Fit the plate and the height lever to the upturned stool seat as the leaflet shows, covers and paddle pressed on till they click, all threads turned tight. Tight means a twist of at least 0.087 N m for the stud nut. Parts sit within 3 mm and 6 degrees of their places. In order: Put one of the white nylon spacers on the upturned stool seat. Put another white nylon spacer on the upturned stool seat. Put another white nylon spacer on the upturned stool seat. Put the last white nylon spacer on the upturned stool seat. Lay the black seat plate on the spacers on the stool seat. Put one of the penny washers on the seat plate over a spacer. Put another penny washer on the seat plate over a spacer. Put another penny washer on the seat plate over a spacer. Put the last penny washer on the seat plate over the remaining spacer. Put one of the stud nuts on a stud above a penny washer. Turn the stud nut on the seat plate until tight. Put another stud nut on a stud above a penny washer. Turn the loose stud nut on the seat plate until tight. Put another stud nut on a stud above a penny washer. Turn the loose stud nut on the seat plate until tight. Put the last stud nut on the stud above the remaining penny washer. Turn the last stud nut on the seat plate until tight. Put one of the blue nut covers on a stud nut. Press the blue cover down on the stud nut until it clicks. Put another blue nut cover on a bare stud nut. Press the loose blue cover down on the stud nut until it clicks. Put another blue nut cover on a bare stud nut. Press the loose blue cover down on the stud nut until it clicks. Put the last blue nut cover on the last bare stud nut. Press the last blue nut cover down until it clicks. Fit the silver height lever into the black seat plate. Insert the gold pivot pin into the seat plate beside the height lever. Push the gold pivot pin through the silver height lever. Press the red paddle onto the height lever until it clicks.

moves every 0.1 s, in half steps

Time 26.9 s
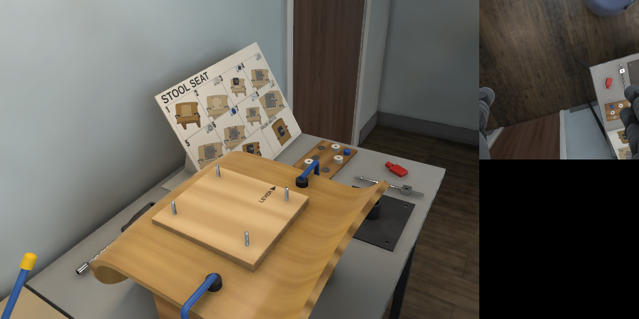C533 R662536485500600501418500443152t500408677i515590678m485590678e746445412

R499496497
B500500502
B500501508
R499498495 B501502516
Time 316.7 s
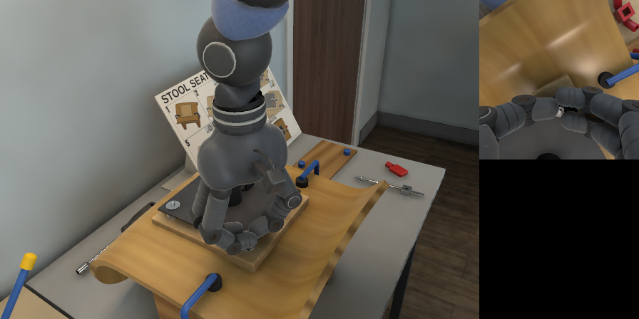C533 R497600354500600500405500470000t500488659i515506658m485513661e569481430

R497496498499596502500
R496496500502592501500
R498498499502558501500
R500496500500524500500
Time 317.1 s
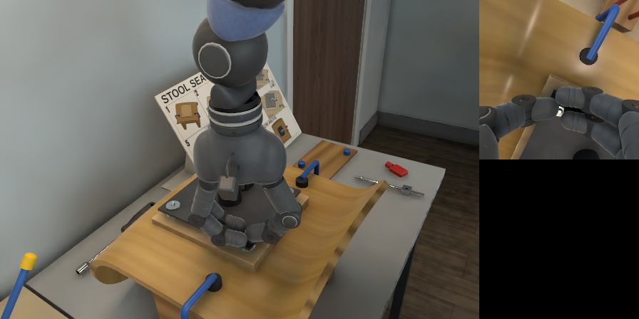C533 R496600354500600500402500521000t500488659i515506658m485513661e567482430

hold
hold
R503498499502492501500t500503499m500495498
R503498499502484501500t500501500m500499500
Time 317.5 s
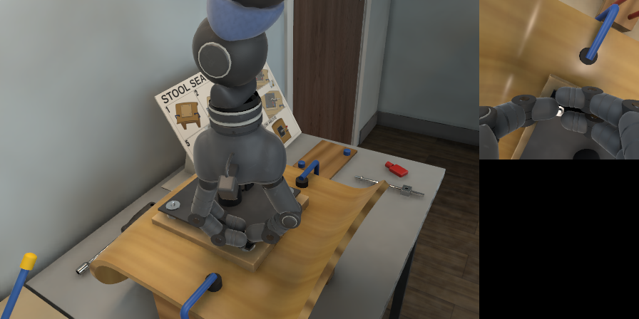C533 R496600354500600500402500520000t500488659i515506658m485513661e567482430

R503496499500466500500t500498500i500501500m500501500
R505496499497446501500t500497500i500503500m500503500
R507496500497426501500t500496500i500505500m500505500
R509498501500414500500t500496500i500508501
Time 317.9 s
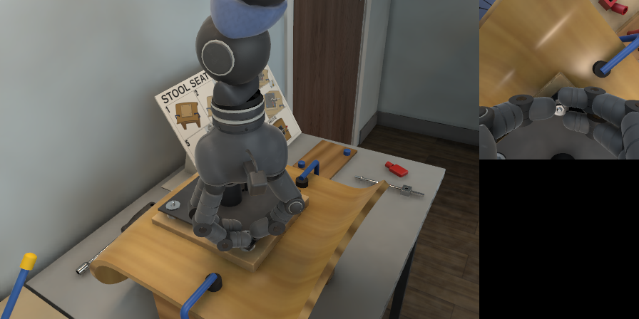C533 R497600354500600499401499484004t500485659i515508658m485515661e569482431

R509498501500408500500m500501500e506488494
R507498500500406500500i500505502m500499499e507490495
R508496502500406500500
R507498504500406500500i500502501
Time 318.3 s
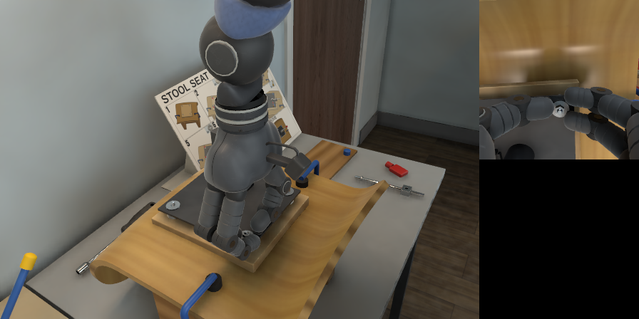C533 R498600355500600499441500419010t500483659i515515660m485516660e570479429

R505496503500404500500
R505496503500406500500
R502496504500406500500
R501498505498406499500
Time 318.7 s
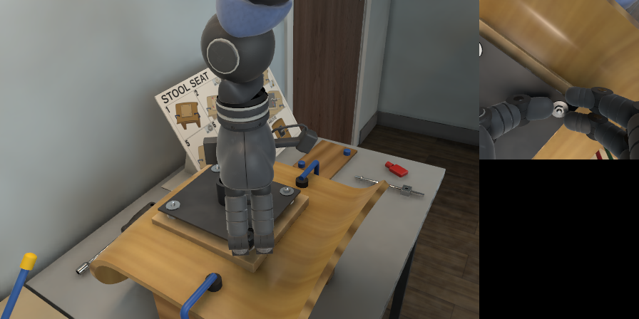C533 R498600356500600500499500400011t500482659i515516660m485516660e572477428

R502498504500412500500
R502498501500446500500
R503496499500482500500
hold
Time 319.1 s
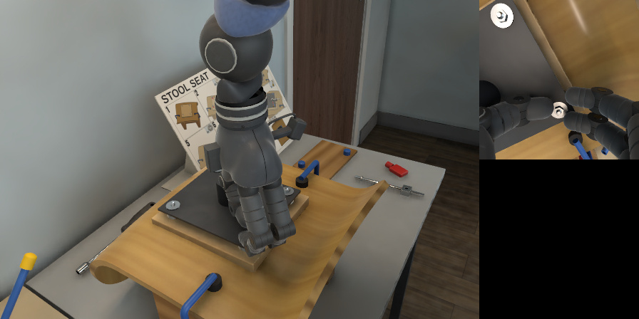C533 R498600357501600499540499408011t500482659i515516660m485516660e572476428

hold
R499498497500498500500
hold
R499498497500498500500
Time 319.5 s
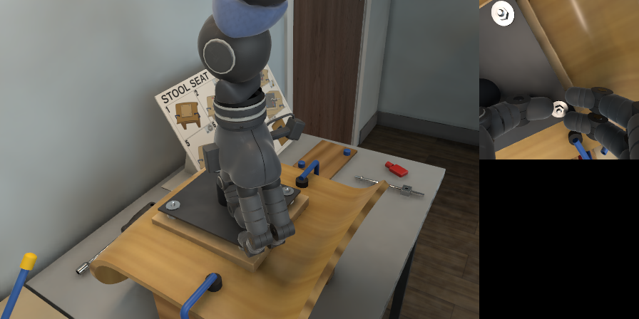C533 R498600357501600499541499409011t500482659i515516660m485516660e572476428

R501498498502498501500
hold
hold
Rt500505500i500495500
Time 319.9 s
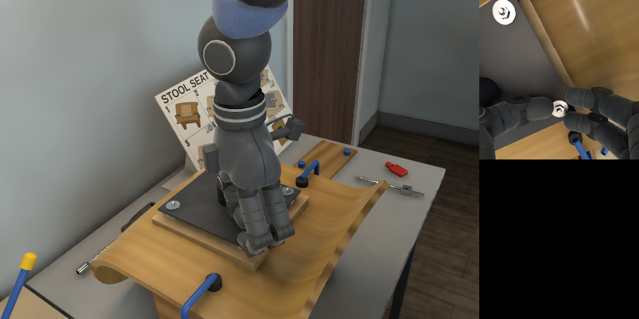C533 R498600357501600500542500409011t500483659i515516660m485516660e571475427

hold
Rt500505500i500495500
Rt500504500i500495500
Rt500504500i500495500
